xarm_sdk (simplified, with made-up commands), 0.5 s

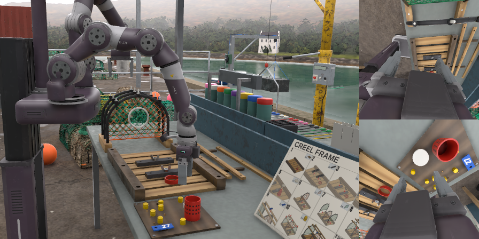R 462 -253 121, -1 1 -100, -39 -92 -1, 74. L 232 405 418, 0 0 -100, 100 -4 0, 94. Base. Camera 258 -1454 591, 14 97 -21, 99 -14 2
right.set_servo_cartesian([461.8, -253.5, 120.8, -179.5, 0.6, -22.8])
right.set_gripper_position(673)
left.set_servo_cartesian([231.7, 405.3, 418.4, 180.0, 0.0, 87.6])
left.set_gripper_position(850)
base.move(0.0, 0.0, 0.0)

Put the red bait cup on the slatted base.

right.set_servo_cartesian([473.1, -342.1, 127.4, -180.0, 0.3, -23.0])
left.set_servo_cartesian([231.5, 404.8, 418.7, 179.9, -0.1, 87.6])
base.move(-0.1, 0.0, 0.0)
